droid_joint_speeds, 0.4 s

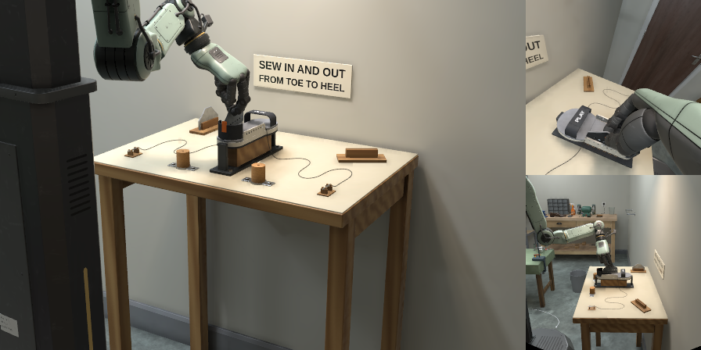R joints -23 9 94 -37 -101 111, 566 63 942, 28 7 -96, 0 -100 -7, 0, tips 19 46 149, 31 62 150, 7 64 149, -14 52 67. Torso joints 807. Base. Camera -889 -977 1380, 79 52 -33, 55 -83 1

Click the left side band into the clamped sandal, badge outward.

[-0.03, 0.00, -0.05, -0.05, 0.01, 0.03, 1.00, 0.000, 0.000, 0.000, 0.000, 0.000, 0.000, 0.000, 0.000, 0.000, 0.000, 0.000, 0.000, 0.000, 0.000, 0.000, 0.000]
